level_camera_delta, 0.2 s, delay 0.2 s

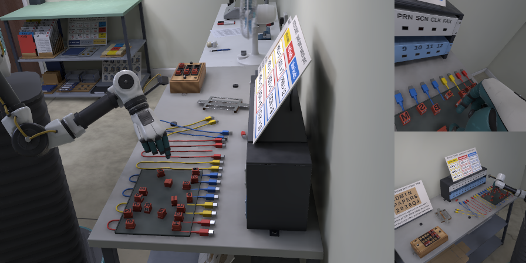R -133 607 995, 19 98 8, 42 0 -91, 9, tips 15 31 123, 16 64 125, 6 44 72, -10 40 65, -21 39 59. Base. Camera 1570, -3 48 88, 100 7 0

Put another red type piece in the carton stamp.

R493501500507561463505t500496501i499503501m500500502r500500501l500500501 B500500500
